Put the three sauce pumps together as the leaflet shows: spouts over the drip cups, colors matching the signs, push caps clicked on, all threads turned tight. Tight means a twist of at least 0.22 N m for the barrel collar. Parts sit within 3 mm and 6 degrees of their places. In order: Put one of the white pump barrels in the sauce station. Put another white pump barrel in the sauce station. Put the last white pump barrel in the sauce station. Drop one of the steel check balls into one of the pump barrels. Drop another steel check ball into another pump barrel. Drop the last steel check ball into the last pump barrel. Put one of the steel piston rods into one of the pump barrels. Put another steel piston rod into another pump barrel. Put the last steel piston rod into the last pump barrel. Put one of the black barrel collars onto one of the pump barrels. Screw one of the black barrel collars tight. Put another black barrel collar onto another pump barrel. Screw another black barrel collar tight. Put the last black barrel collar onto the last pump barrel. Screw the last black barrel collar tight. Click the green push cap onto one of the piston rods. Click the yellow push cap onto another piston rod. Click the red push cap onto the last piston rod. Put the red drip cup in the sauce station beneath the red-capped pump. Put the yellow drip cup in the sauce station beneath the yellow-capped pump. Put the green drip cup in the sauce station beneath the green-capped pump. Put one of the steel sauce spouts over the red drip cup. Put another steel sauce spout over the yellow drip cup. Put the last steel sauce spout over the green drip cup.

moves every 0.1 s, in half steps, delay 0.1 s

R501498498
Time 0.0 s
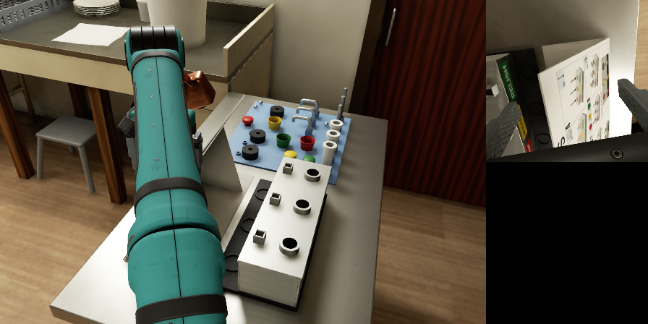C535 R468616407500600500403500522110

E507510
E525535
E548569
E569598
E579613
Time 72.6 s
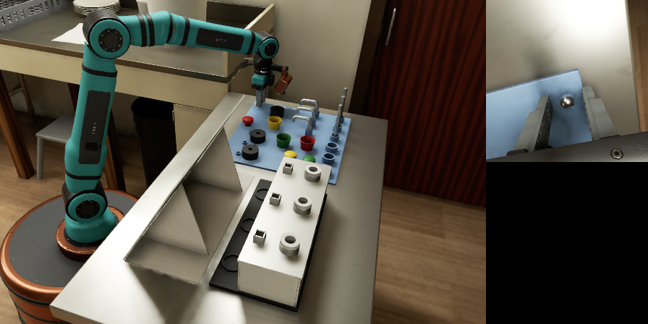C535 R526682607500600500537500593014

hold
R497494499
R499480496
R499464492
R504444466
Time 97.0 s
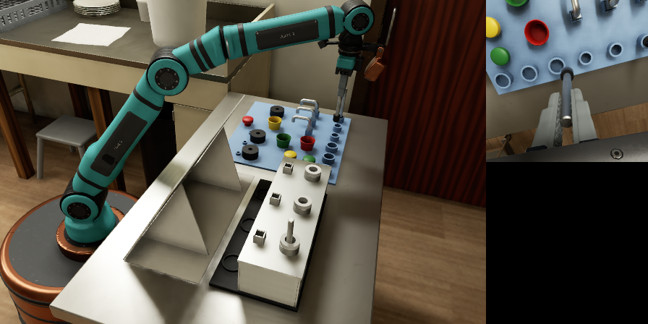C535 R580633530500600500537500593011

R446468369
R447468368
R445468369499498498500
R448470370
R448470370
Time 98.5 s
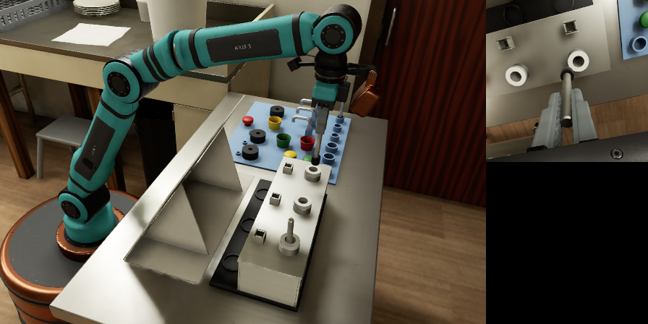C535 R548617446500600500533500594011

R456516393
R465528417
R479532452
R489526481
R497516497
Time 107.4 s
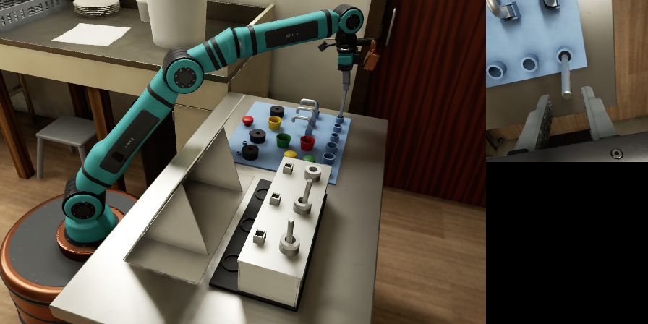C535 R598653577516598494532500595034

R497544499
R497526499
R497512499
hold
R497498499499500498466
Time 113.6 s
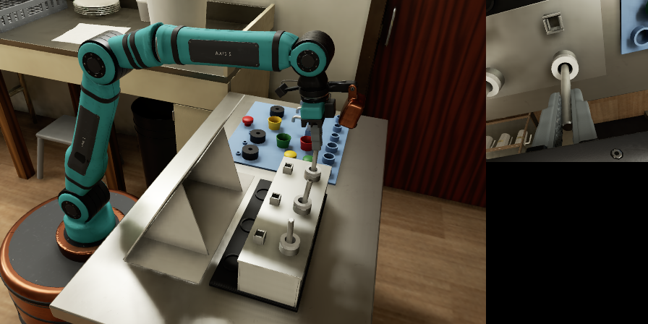C535 R551638458517598493532501595011

R498540501
R498528501
R496514501
hold
hold
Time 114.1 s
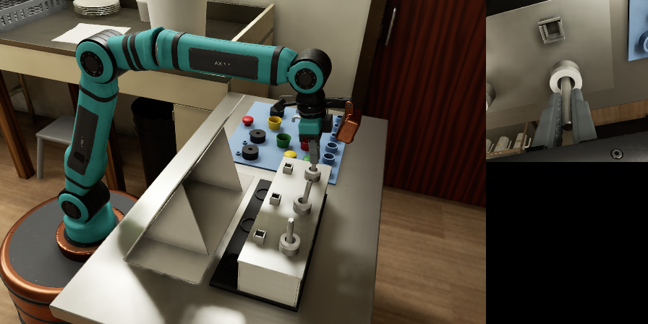C535 R551644458517598493532501595011

R498498501
hold
hold
R498498501500500500523
hold
hold
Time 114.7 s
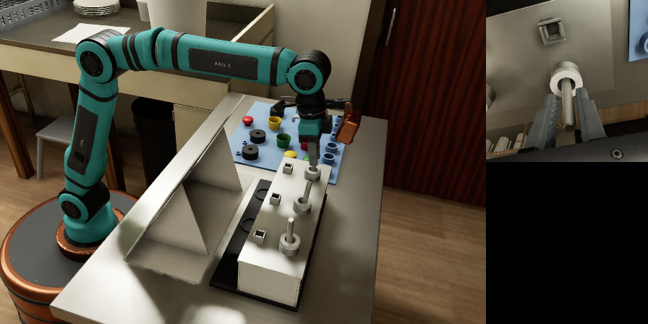C535 R551644458517598494532501595034

hold
R498488501
R498472501
R498452501
R499436503
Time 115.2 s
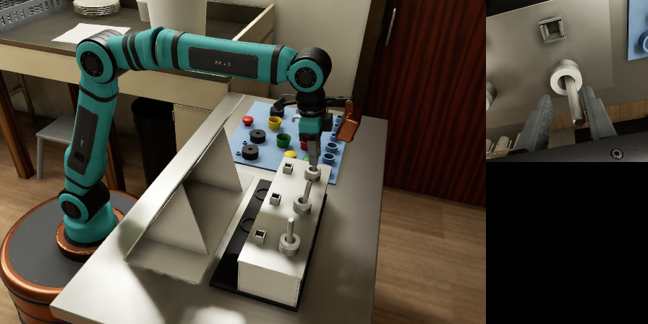C535 R551641458517598494532501595034

R493434511500498500500
R483440529503492501500
R464458555501484504500
R447478583502476508500
R435502603503468510500
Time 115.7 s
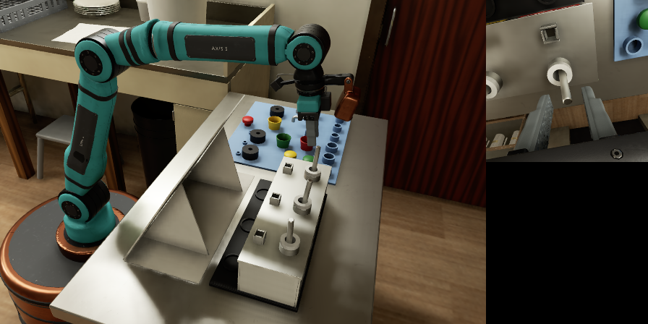C535 R545630468515599496523500597034

R430518611503464510500
R429530613502464510535
R430536612501464510500
R430542611501462510500
R433548607500460510500
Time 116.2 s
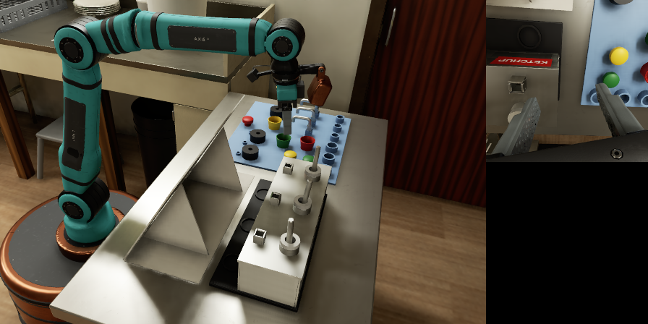C535 R532637489509600500499500600069

R435556603500460510500
R439566598499458510500
R444576589499456508500
R448586579498456508500
R453594568500456506500
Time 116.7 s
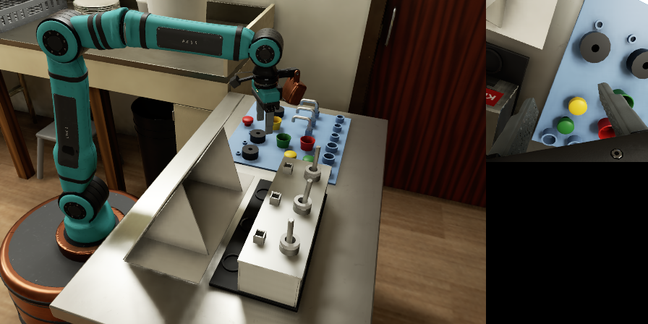C535 R520652509503600500468501595069

R457600557501460504500
R465594542501468503500
R475574528499478502500
R485548515
hold
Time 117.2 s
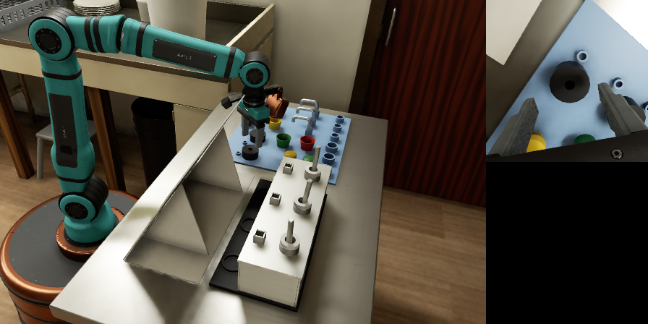C535 R513671518500600500447500585069

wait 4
R498498499
hold
hold
R498508499
R499520497
R499534497
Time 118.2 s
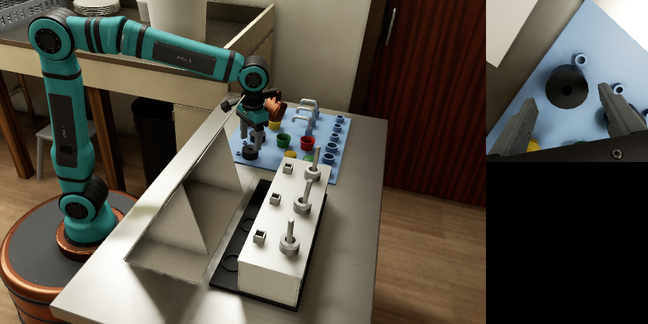C535 R513673518500600500447500585069

R498542499
R497540501
R497532501
hold
hold
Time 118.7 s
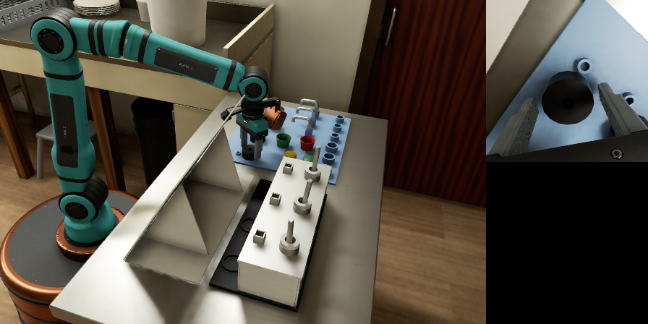C535 R513680518500600500447500585069

R498500499
R498498499500500500460
R498498499500500500460
R498498499500500500460
R498498499500500500490
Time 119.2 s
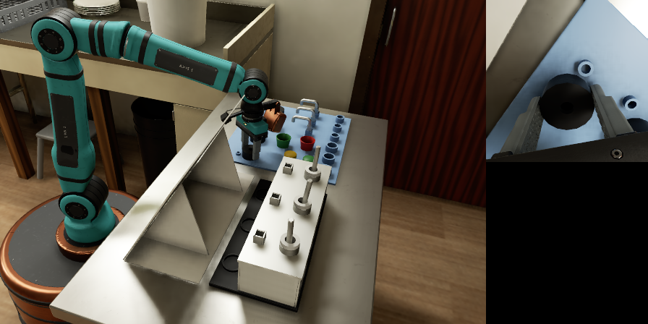C535 R513681518500600500447500585052

R498494499500500500490
R498480499500500500490
R503460499
R516428493498500503500
R533402485496498507500
R552388469493496512500
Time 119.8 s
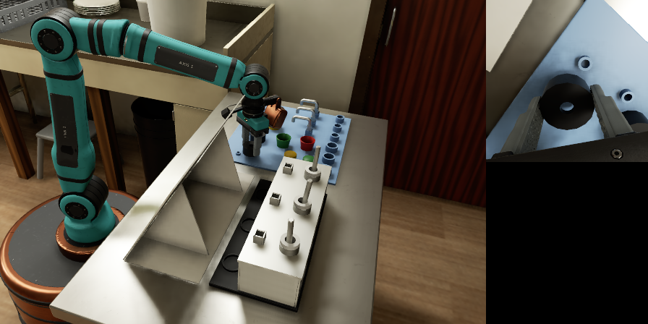C535 R515673517499600499447500585052

R562388454492494514500
R562396433491488514500
R555408414493484510500
R539424391496478507500
R526436376496474502500
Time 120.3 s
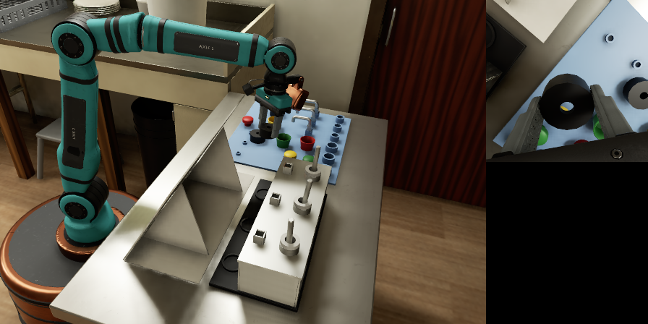C535 R527651505491599494441500581052

R513446364498470499500
R504452360500468497500
R499456358503466497500
R494456359503466497500
R494456360503464497500
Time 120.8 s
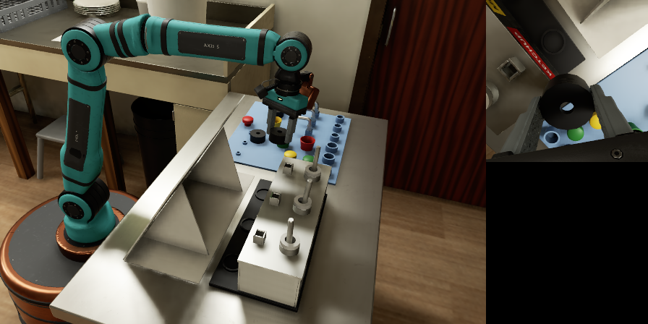C535 R530641477494600493424500565052

R494456360503464497500
R493456362502462496500
R493454361502460496500
R493454363503460498500
R495452364504460498500
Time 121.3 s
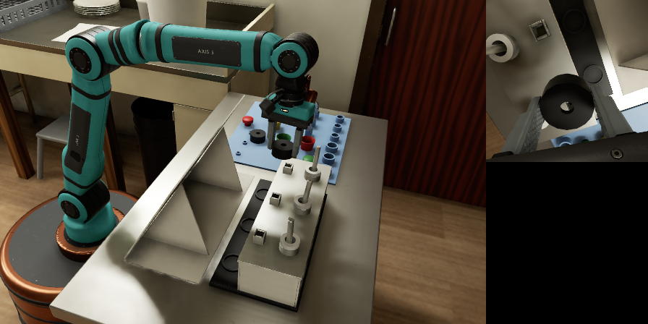C535 R529632447498600495409500542052

R497452364502458499500
R495452366502458499500
R495452366502458499500
R497456365504458499500
R498466365504456499500
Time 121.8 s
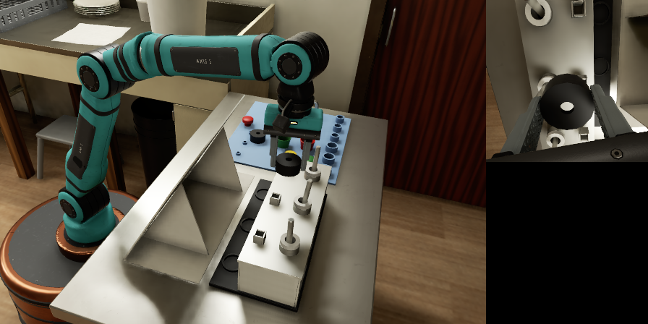C535 R528622418500600497401501512052

R499478370504458500500
R498498398502466500500
R499512430500476500500
R499514468
R498506488
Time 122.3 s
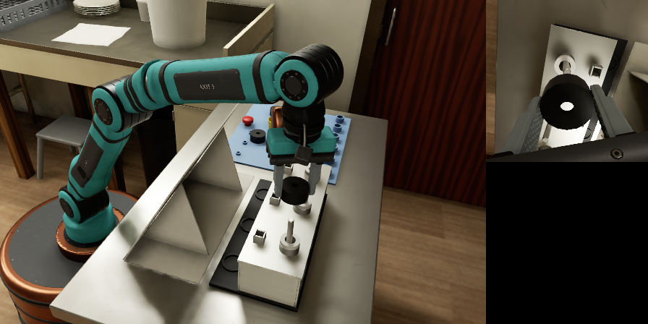C535 R528620394501600500401501486052

hold
hold
hold
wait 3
R499496506
hold
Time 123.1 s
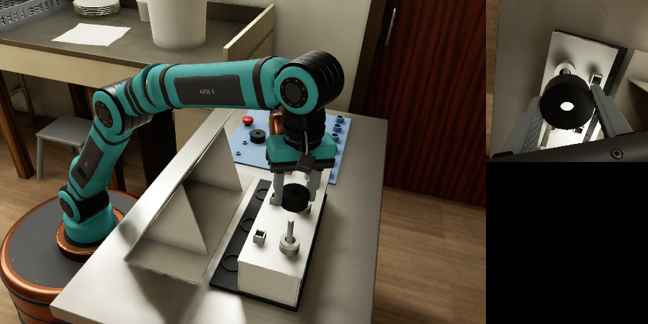C535 R528621394501600500401501485052

R499496506
hold
hold
R497518506
R497540506
R497552506
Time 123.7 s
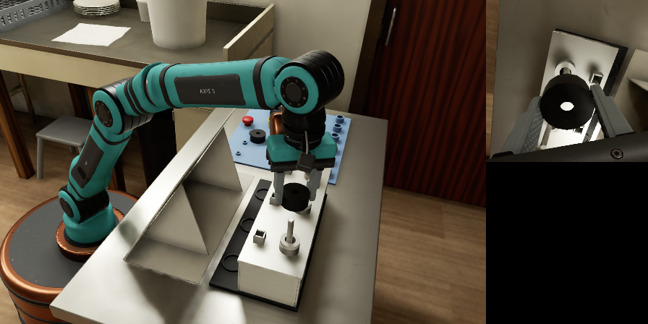C535 R528623394501600500401501485052

R497548504500500500500
R499544504
R500540502
R499538504
R497536504
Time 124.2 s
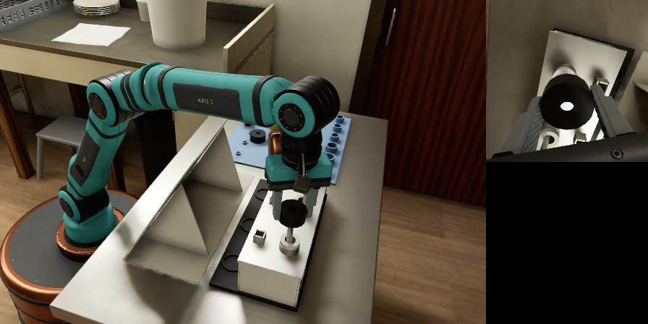C535 R529633395501600500401501485052

R499536504
R501540506
R506546511
R508552515
R506552513
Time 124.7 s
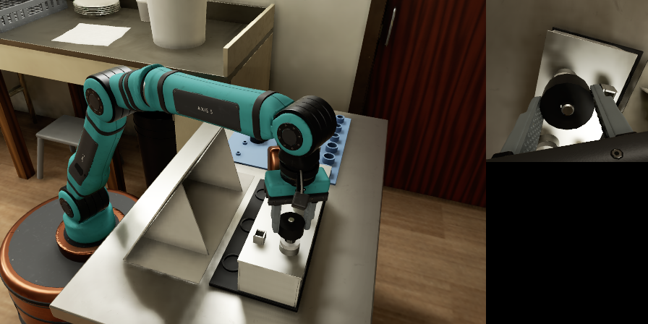C535 R529644396501600500401501485052

R503546509
R499534506
R497522504
R497510504
hold
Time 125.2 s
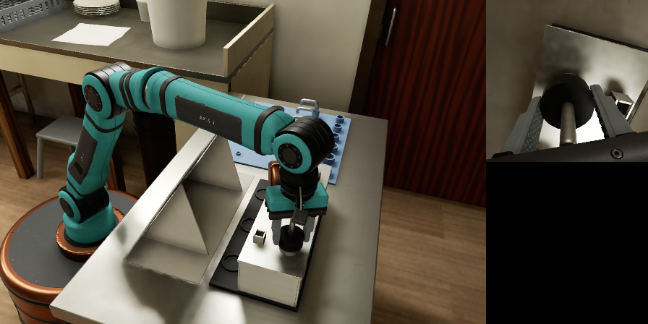C535 R530652397501600500401501485052

hold
R500500502500526500500
R500498502500556500500
R500498502500592500500
R500498502500616500500
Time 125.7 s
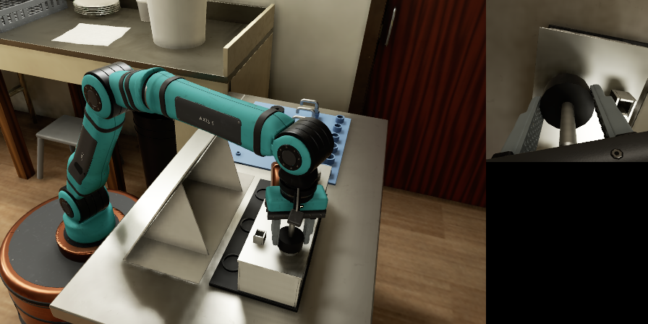C535 R530652397500600500401501512052

R498498502500632500500
R499498503500636500500
R499498503500638500500
R500500503500638500500
R499500504500638500500
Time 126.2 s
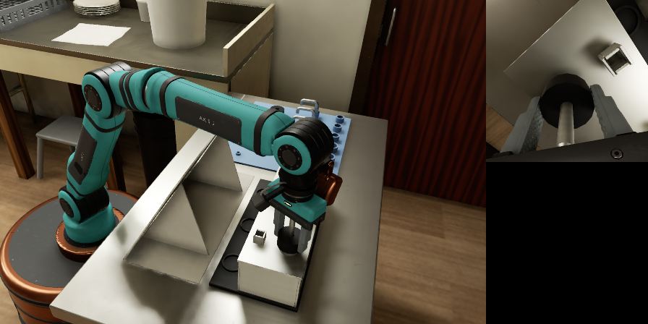C535 R530652397500600500446500584052

R498500504500638500500
R499500504500638500500
R500500504500638500500
R498500502500638500500
R499500503500638500500
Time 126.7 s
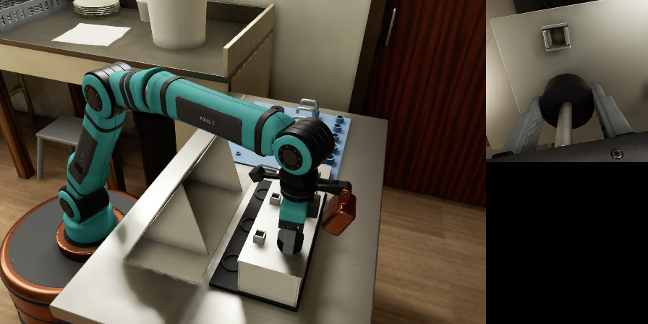C535 R530652397500600500544500590052

R499500503500638500500
R500500503500638500500
R499500504500638500500
R498500504500638500500
R499500504500638500500
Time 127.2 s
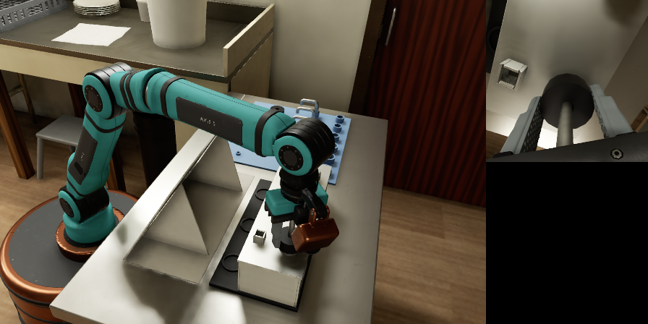C535 R530652397500600500600500509052

R500500504500638500500
R498500502500636500500
R499500503500636500500
R500500503500638500500
R500500503500636500500
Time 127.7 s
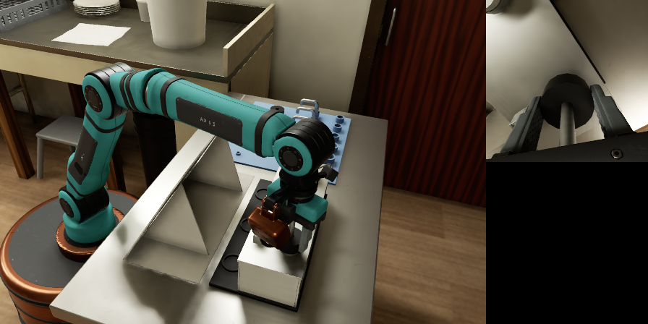C535 R530652397500600500561500421052

R501500503500620500500
R499500504500600500500
R499500504500572500500
R500500504500548500512
hold
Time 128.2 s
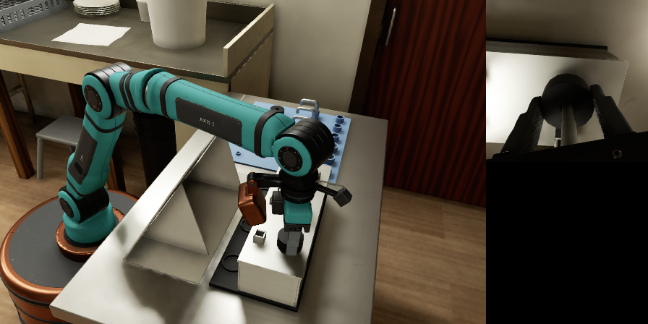C535 R530652397500600501486501401063

R498498502500510500500
hold
hold
hold
hold
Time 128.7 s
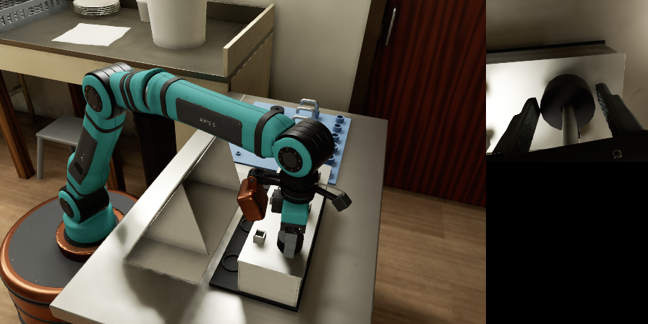C535 R530652397500600501481501402064

hold
R498496502500474500500
R498496502500444500500
R498496502500408500500
R498496504500384500500
R498496504498370500500
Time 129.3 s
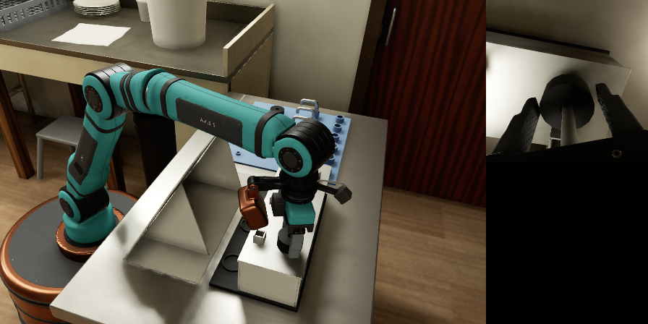C535 R530652397500600501535501406064

R499496504498366499500
R498496504498364499500
R499496502500364500500
R498498501500364500500
R499498503500364500500
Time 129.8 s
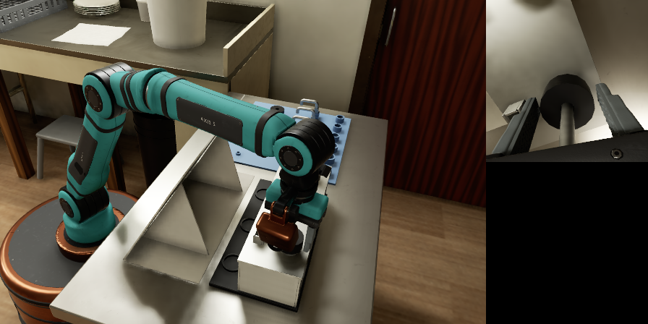C535 R530652397499600500595501469064

R499498503499364498500
R498496504500364498500
R498496502500364498500
R498496501500364500500
R499496502500364500500
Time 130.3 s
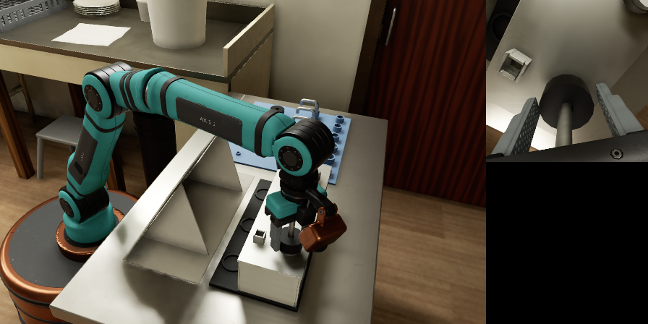C535 R530652397500600500577500564064

R499496502500364500500
R500496503500364500500
R499498503500364500500
R499498502500364500500
R498498502500364500500
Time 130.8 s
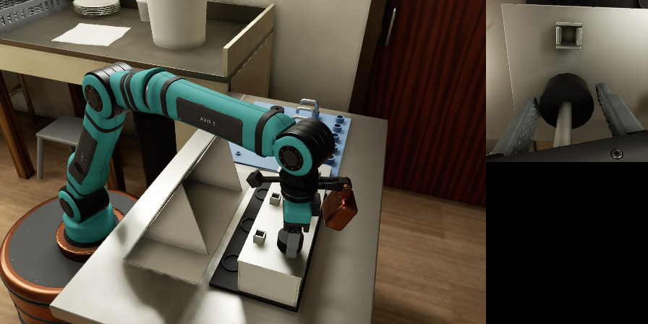C535 R530652397500600500487500599064

R498496502500364500500
R499496504502364501500
R498496503502364501500
R499498501500366500500
R498498501500380500500
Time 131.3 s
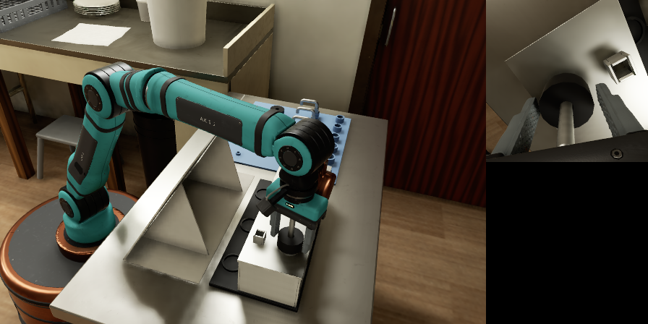C535 R530652397500600500406500533064

R499496503500402500500
R499496502500430500500
R498496504500454500460
R498496504500474500460
R498498504500488500460
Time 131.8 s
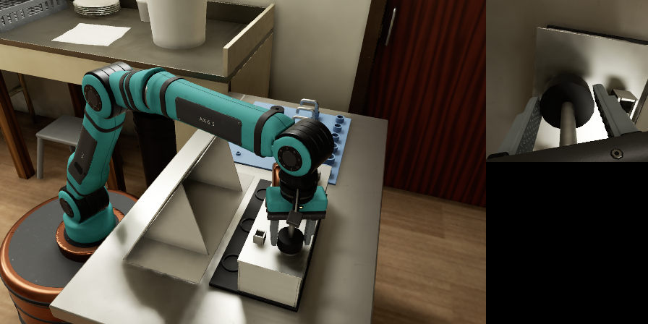C535 R530652397500600500400500491053

R500498502500498500490
R500498502500500500490
R500498502500500500490
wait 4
R500498502500528500500
R500498502500558500500
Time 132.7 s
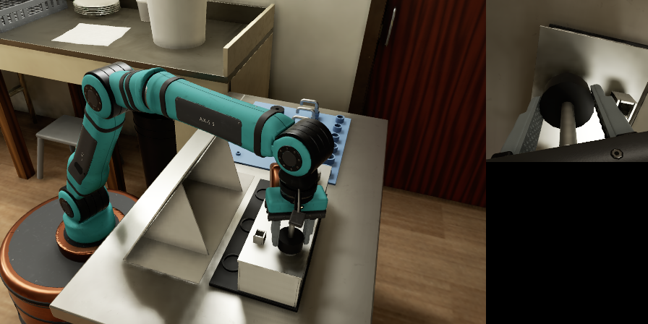C535 R530652397500600500400500490053

R498498502500592500500
R498498502500616500500
R498498502500630500500
R499498503500636500500
R499498503500636500500
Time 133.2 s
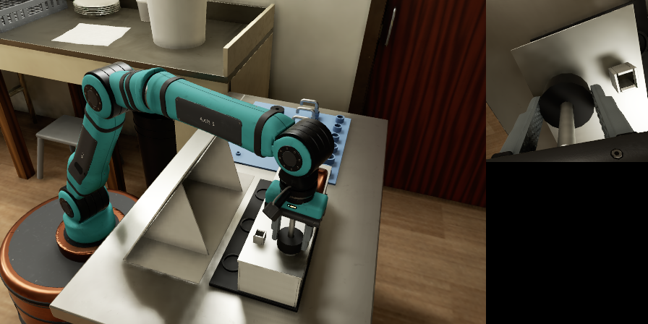C535 R530652397500600500427500568053

R498498504500636500500
R498498503500636500500
R498498504500636500500
R497500503500636500500
R498500504500636500500
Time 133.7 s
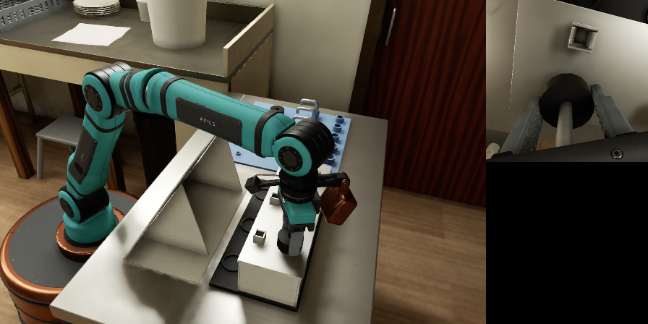C535 R530652397500600500508500600053

R499500504500636500500
R499500503500636500500
R498500504500636500500
R499500504500636500500
R498500503500636500500
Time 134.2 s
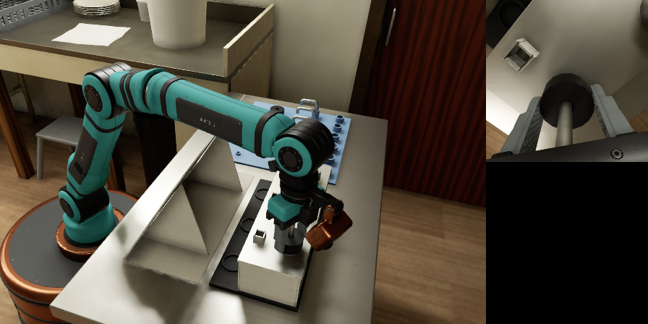C535 R530652397500600500588500547053

R499500504500638500500
R499500504500638500500
R498500504500636500500
R499500504500636500500
R500500504500636500500
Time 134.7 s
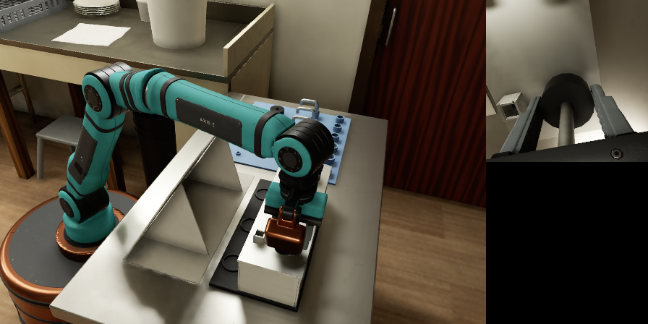C535 R530653397500600500587500450053

R498500504500636500500
R499500504500634500500
R500500504500618500500
R499500504500598500500
R499500504500570500500
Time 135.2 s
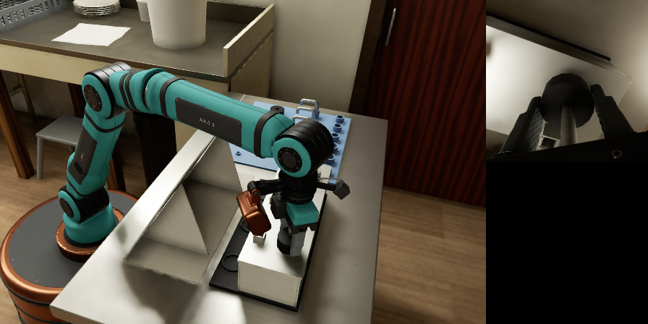C535 R530653397500600500509500400053

R500500504500548500511
R500500504500526500500
R498498502
hold
hold
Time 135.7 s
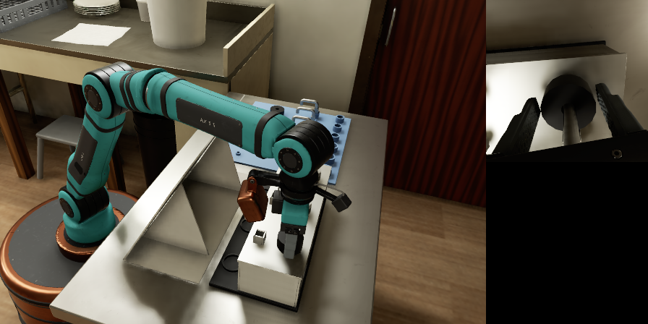C535 R530653397500600500481500402064

hold
hold
hold
R498496502500472500500
R498496502500444500500
R498496502500408500500
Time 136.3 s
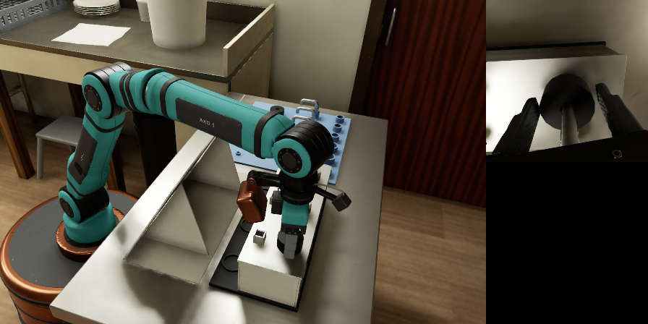C535 R530653397500600500494500400064

R498496502500386500500
R500496504498370500500
R499496504498366499500
R498496504498364499500
R499496502500364500500
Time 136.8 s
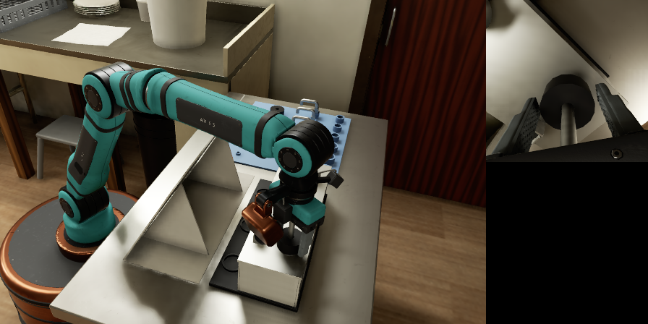C535 R530653397500600500575500434064

R498496501500364500500
R499498503500364500500
R499496503499364498500
R498496504500364498500
R498496502500364500500
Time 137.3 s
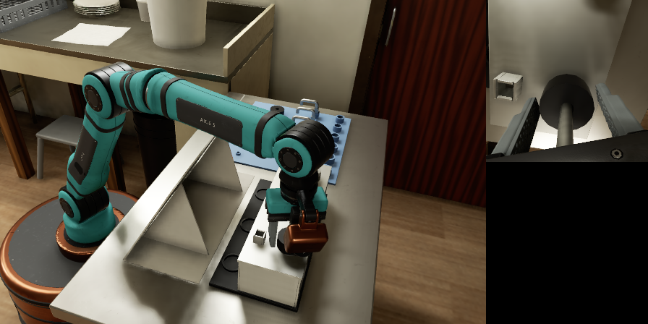C535 R530653397500600500596500529064

R499498504500364500500
R499498502500364500500
R499496502500364500500
R498496501500364500500
R499496503500362500500
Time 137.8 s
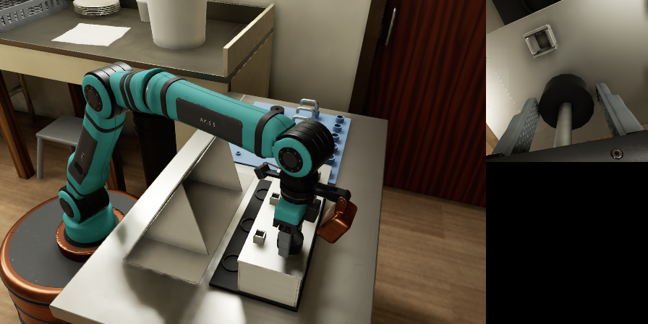C535 R530653397500600500527500596064

R499498502500362500500
R498496504500364500500
R497496504500364500500
R499496504500364500500
R499498502502364501500
